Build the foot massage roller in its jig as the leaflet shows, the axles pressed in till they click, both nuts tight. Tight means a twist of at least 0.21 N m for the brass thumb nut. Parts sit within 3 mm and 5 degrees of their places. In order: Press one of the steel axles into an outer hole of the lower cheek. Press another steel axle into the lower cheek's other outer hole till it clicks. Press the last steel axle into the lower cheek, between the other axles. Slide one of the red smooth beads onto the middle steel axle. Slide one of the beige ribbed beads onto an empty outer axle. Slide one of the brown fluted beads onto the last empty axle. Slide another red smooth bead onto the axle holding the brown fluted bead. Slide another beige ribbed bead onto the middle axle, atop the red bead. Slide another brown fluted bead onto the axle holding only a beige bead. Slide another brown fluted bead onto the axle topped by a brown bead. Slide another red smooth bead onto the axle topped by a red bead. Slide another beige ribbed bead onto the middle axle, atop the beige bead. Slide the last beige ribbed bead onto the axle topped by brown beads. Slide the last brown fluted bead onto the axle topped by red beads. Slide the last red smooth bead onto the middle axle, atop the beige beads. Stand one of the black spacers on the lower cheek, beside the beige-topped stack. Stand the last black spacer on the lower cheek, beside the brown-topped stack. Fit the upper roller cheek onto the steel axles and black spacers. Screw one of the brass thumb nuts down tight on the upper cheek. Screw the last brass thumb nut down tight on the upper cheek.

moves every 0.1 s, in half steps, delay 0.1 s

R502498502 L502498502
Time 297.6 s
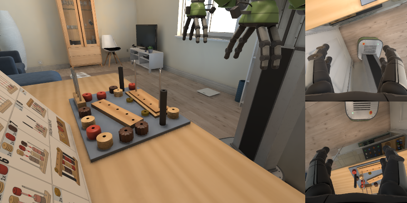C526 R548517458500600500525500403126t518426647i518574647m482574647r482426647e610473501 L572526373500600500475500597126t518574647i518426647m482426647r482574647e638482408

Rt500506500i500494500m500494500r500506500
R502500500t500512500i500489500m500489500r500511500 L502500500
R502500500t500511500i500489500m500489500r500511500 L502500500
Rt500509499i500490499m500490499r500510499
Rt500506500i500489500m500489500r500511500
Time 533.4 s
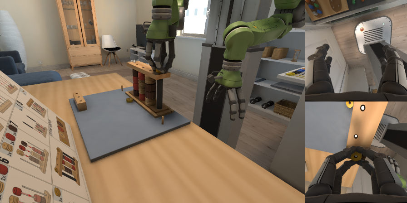C526 R506536386499600500574501567000t519494645i518506645m482505645r482494645e523496457 L568574389500600500470500595126t518574647i518426647m482426647r482574647e633493426

R500498502500602498500i500499499m500499500r500501499e500496498
R500498502500564500500t499499501i500499500m500500501r500500499
R498498502500522500500i500500501r500499500
Rt499499500m500501500
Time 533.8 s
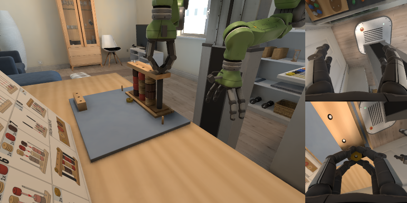C526 R506536386500600500599500515000t519493646i518507646m482507646r482494645e523496457 L568574389500600500470500595126t518574647i518426647m482426647r482574647e633493426

Rt499498500r500499501
R500500502500502500500i500501499m500501500
R500500502500514500500i500501500
R500500502500528500500
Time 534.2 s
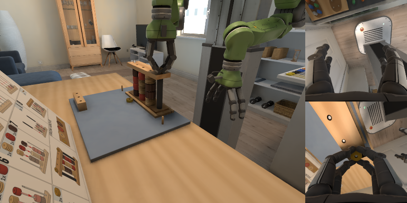C526 R506536386500600500600500510000t519492646i518508646m482508646r482493646e523496457 L568574389500600500470500595126t518574647i518426647m482426647r482574647e633493426

R500500502500534500500r500498500e500496502 Le500502500
R500500502500536500500
R500498502500536500500
R500500502500536500500
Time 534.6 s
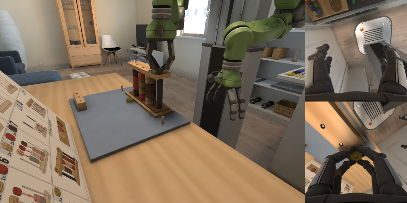C526 R506536386500600500599500486000t519492646i518508646m482508646r482492646e523496457 L568574389500600500470500595126t518574647i518426647m482426647r482574647e633493426

R498500502500534500500e500496502
R498500502500534500500
R500500502500536500500r500500501
R500498502500536500500
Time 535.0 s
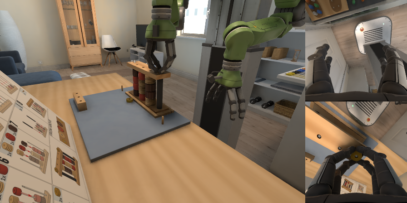C526 R506536386500600500592500460000t518492646i518508646m482508646r482492646e523496457 L568574389500600500470500595126t518574647i518426647m482426647r482574647e632492426

R500500502500536500500
R500500502500536500500e500496502 Le500502500
R500500502500534500500r500499500
R500500502500534500500
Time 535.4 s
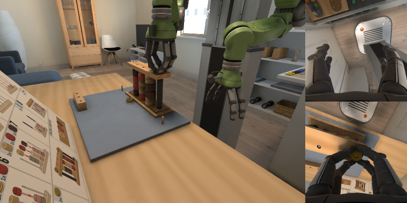C526 R506536386499600500575500434000t518491646i518508646m482509646r482493646e523496457 L568574389500600500470500595126t518574647i518426647m482426647r482574647e632492426

R500500500500536500500
R500500500500536500500e500496502 Le500502500
R500500502500534500500
R500500502500534498500
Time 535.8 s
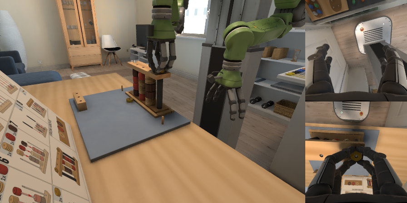C526 R506536386499600500557501418000t518491646i518507646m482509646r482492646e523496457 L568574389500600500470500595126t518574647i518426647m482426647r482574647e632492426

R498500500498536500500
R500498502500536500500e500496502 Le500502500
R500500502500536500500
R498500500500536500500
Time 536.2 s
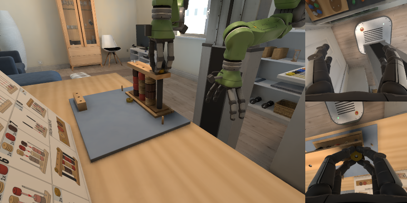C526 R506536386500600500530500405000t518491646i518507646m482509646r482493646e523497457 L568574389500600500470500595126t518574647i518426647m482426647r482574647e633493426

R498498502500536500500e500500498
R500500502500536500500t500502500i500501500r500500501e500496500
R500500500498534500500
R498498500498534500500e500498502 Le500502500
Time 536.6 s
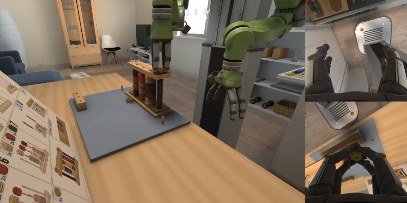C526 R506536386500600500507500400000t518491646i518507646m482510646r482494646e523497457 L568574389500600500470500595126t518574647i518426647m482426647r482574647e632492426

R498498502500536500500r500499500
R500500502500534500500
R500500500500526500500e500496500 Le500502500
R498498500500518500500i500502501
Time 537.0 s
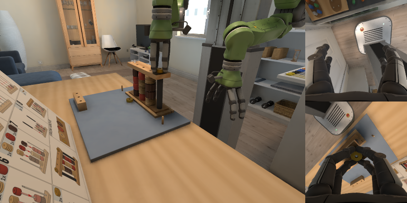C526 R506536386500600500480500402000t518491647i518506646m482510647r482494646e523496457 L568574389500600500470500595126t518574647i518426647m482426647r482574647e633493426

R498498502500514500500
R500500502500496500500
hold
hold
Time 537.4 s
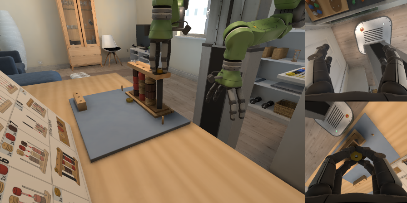C526 R506536386499600500479500402000t518491647i518506646m482510647r482494646e523496457 L568574389500600500470500595126t518574647i518426647m482426647r482574647e633493426

hold
hold
R498500500500508500500
R500500500500516500500
R500500502500518500500
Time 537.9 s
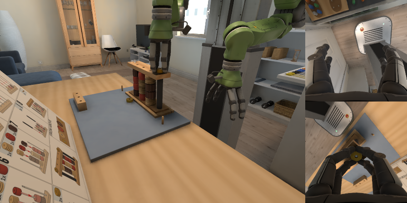C526 R506536386499600500476500403000t518491647i518506646m482510647r482494646e523496457 L568574389500600500470500595126t518574647i518426647m482426647r482574647e633493426

R498500502500518500500
R498500500500512500500
hold
hold
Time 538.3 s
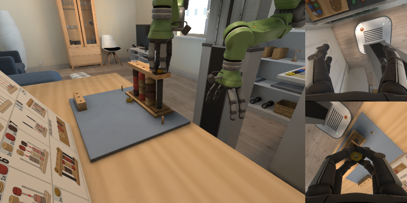C526 R506536386500600501467500406000t518491647i518505646m482511647r482495645e523497457 L568574389500600500470500595126t518574647i518426647m482426647r482574647e633493426

R498500502500508500500
R500500502500512500500
hold
hold
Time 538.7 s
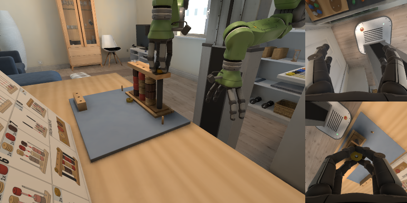C526 R506536386500600501463500407000t518490647i518505646m482511647r482496645e523497457 L568574389500600500470500595126t518574647i518426647m482426647r482574647e633493426

R498500500498490500500t500502500i500503501m500498500
R498500500498476500500t500501500i500501500m500499500r500499500
R500500502500470500500t500499500m500501500
R500500502500470500500t500498500i500501500m500502500
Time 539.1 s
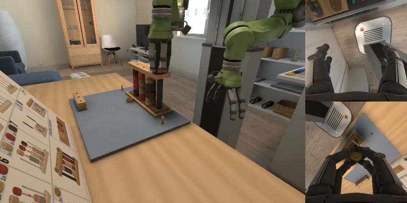C526 R506536386500600500475500403000t518491647i518506646m482510647r482494645e523497457 L568574389500600500470500595126t518574647i518426647m482426647r482574647e633493426

R498498500500474500500t500497500i500501500m500503500r500499500
R498498500500478500500t500496500i500502500m500504500r500498500e500488502 Le500500498
R500498502500486500500t500494500i500507500m500506500r500493500
R500498502500492502500t500490500i500515500m500510500r500486500
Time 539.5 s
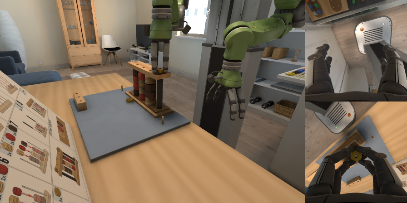C526 R506536386500600500494500400007t518486647i518509646m482515647r482491646e523495458 L568574389500600500470500595126t518574647i518426647m482426647r482574647e633493426

Rt500487500i500522500m500514500r500478500
R500492500t500489500i500519500
R498468502500498498500i500508500m500506500r500492501
R496446504500492498500e498456498 Le500500500
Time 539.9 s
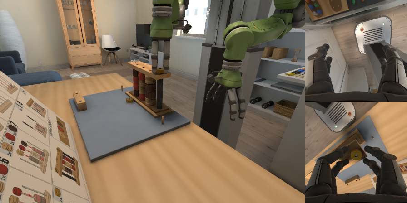C526 R506534386499600500496500400040t518473647i518530646m482527647r482471646e523494458 L568574389500600500470500595126t518574647i518426647m482426647r482574647e633493426

R492450506500474500500i500498501e498448504 Le500500500
R484466510500456500500r500501500
R480484512500444500500i500499500
R478496512500438500500
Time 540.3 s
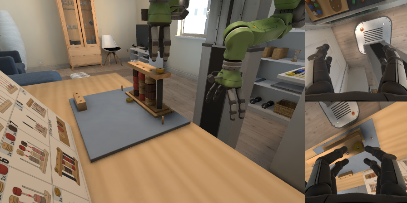C526 R503525387500600500527500404041t518472647i518529647m482528647r482471647e523484459 L568574389500600500470500595126t518574647i518426647m482426647r482574647e633493427

R478502512502438500500
R478504514502438500500
R478504514500438500500
R478504514500438500500e498500508
